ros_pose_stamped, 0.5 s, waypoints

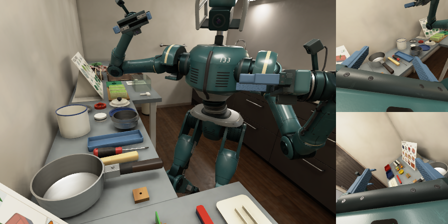R 388 -207 1302, 80 60 -7, 53 -75 -38, 110. L 453 184 1170, 20 -98 -7, -91 -16 -38, 110. Base. Camera 926 238 1280, -80 -44 -40, -49 87 3
right_pose: {position: {x: 0.3877, y: -0.2068, z: 1.3016}, orientation: {x: -0.726, y: -0.091, z: -0.591, w: 0.339}}
right_gripper: {position: 0.1100}
left_pose: {position: {x: 0.4529, y: 0.1844, z: 1.1700}, orientation: {x: 0.467, y: -0.564, z: 0.602, w: 0.320}}
left_gripper: {position: 0.1100}
base: {forward: 0.0000, left: 0.0000, turn_left: 0.000}

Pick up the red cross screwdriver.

right_pose: {position: {x: 0.3866, y: -0.2064, z: 1.3022}, orientation: {x: -0.726, y: -0.091, z: -0.592, w: 0.339}}
left_pose: {position: {x: 0.4519, y: 0.1847, z: 1.1705}, orientation: {x: 0.466, y: -0.564, z: 0.602, w: 0.320}}
base: {forward: 0.0705, left: -0.0297, turn_left: 0.028}
